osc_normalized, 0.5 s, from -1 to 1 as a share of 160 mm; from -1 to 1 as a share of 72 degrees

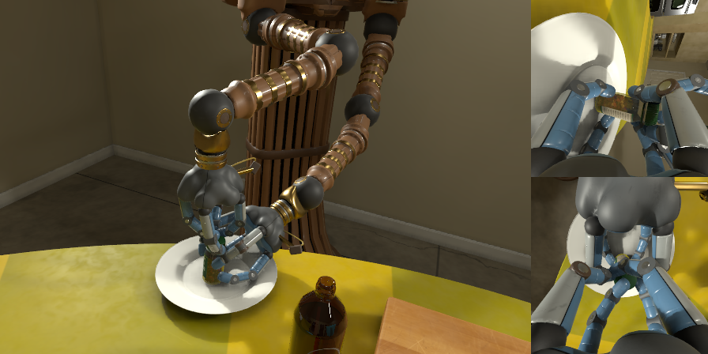R 726 -573 108, 0 1 -100, 89 -45 -1, 25, tips 0 -19 174, 13 -23 169, 25 25 175, 9 1 158. L 735 -565 48, 28 -89 -35, 75 -2 66, 49, tips 0 34 176, 30 6 176, -7 -34 176, -36 -2 177. Camera 1402 -747 614, -82 35 -45, 36 93 7

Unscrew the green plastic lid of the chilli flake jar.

[-0.002, -0.004, 0.122, 0.000, 0.003, -0.075, 0.71, 0.006, -0.180, 0.111, 0.204, -0.151, 0.142, 0.165, 0.290, 0.183, 0.001, 0.036, -0.023, 0.000, -0.003, -0.002, 0.000, 0.000, 0.000, 0.64, 0.000, 0.102, 0.070, 0.135, 0.019, 0.116, -0.006, -0.149, 0.130, -0.138, 0.000, 0.131]
